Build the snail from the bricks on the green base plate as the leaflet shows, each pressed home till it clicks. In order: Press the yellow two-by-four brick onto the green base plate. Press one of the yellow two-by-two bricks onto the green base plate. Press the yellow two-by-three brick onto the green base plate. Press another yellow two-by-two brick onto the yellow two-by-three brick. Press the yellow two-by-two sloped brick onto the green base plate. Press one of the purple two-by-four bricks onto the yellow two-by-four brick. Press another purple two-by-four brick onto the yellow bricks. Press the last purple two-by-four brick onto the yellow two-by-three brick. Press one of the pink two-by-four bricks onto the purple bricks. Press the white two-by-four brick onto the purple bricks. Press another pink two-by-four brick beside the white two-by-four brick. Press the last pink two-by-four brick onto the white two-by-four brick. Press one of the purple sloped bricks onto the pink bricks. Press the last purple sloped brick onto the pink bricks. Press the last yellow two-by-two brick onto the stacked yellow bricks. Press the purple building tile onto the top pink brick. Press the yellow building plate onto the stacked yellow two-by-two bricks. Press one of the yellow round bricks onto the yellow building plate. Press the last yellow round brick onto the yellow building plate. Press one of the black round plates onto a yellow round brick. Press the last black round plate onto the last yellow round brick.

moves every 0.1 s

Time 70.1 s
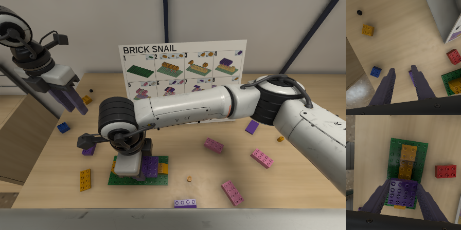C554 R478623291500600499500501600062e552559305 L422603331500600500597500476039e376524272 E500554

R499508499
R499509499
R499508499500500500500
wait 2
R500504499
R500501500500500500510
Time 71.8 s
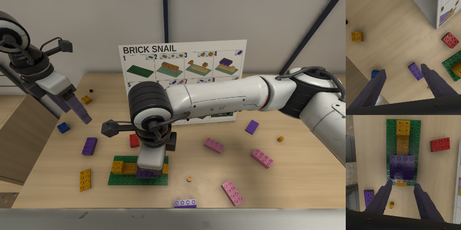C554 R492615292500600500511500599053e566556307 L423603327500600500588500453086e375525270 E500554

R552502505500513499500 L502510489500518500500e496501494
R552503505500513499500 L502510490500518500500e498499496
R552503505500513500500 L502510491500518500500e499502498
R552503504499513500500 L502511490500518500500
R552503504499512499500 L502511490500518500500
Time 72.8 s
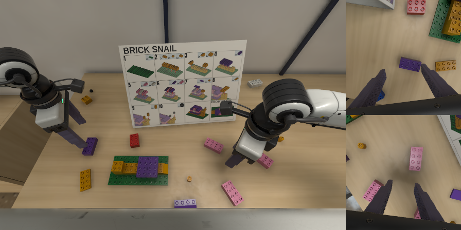C554 R550618298499600500557500582053e623551278 L425615316500600500537500407086e372529266 E500554

R552504505500512499500 L502511491500519500500
R551504505500512499500 L501511492500518500500
R545505504500511500500 L501510493500515500500
R537507504500508500500 L501509495500513500500
R526507503500505499500 L501509496499509500500
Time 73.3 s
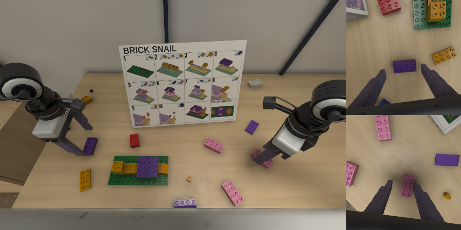C554 R577622300500600500573500568053e636545256 L426621312500600500504500400086e372531265 E500554

R516507501 L501508497499505500500
R507505501 L500505499500503500500
hold
R500500500
hold
L500501500e500497500
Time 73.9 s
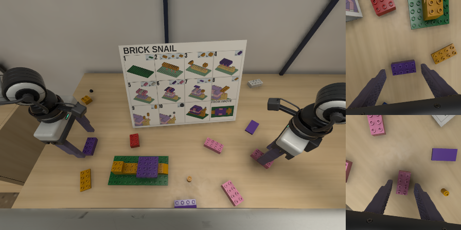C554 R580623301500600500574500568053e637544253 L426623311500600500500500400086e372532265 E500554

L500506499e501498502
L501512499
L501514500
L500513500
L500509500
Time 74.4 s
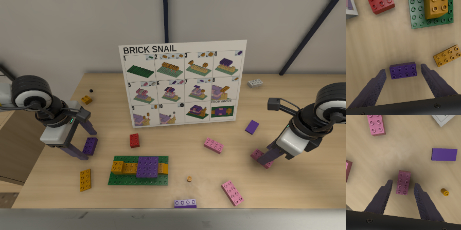C554 R580623301500600500574500568053e636544253 L426629311500600500500500400086e373533267 E500554

L500505500
hold
hold
L500500500500500500460
L500500500500500500460
L500500500500500500460
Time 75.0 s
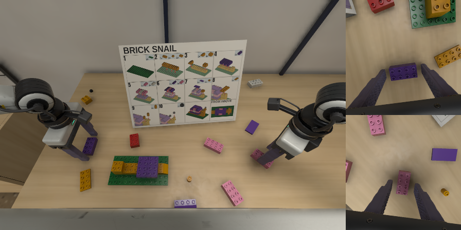C554 R580623301500600500574500568053e636544253 L426630311500600500500500400075e373533267 E500554

hold
L500500500500500500460
L500500500500500500490
L500500500500500500490
L500500500500500500490
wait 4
R500500500500496500500 L502491499
R500499500500492500500 L506481497
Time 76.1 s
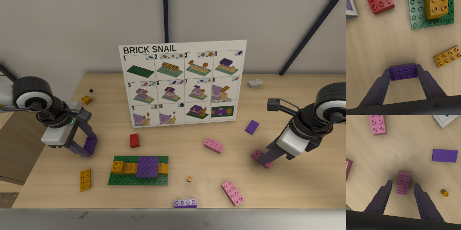C554 R580623301500600500571500571053e637544253 L427627311500600500500500400062e373533267 E500554

R500499500500488500500 L517477492
R500499501500484500500 L528477487
R501500501500482500500 L535479484
R501500501500482500500 L538481483e513488521
R501500501500482500500 L539484482e517487525
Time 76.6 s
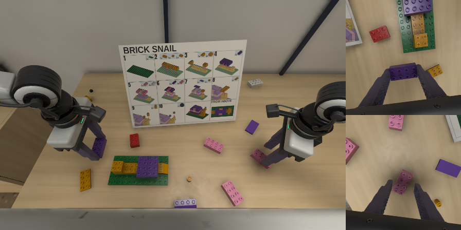C554 R580623301501600500546500589053e637544253 L444616303499600500500500400062e377528273 E500554

R500500501500482500500 L540485482e521489527
R500500501500482500500 L541487481e525491529
R501500500500482500500 L540490481e530491530
R501499500500482501500 L537497483
R501500501500482501500 L532504485
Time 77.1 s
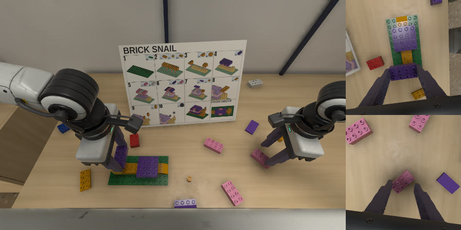C554 R580622301500600500512500599053e637544253 L465611293499600500500500400062e391523290 E500554

R501500501500482500500 L522510490
R500500501500482500500 L512513495
R500500501500482500500 L505510498
R501500501500482500500 L501505499
R501500501500482500500
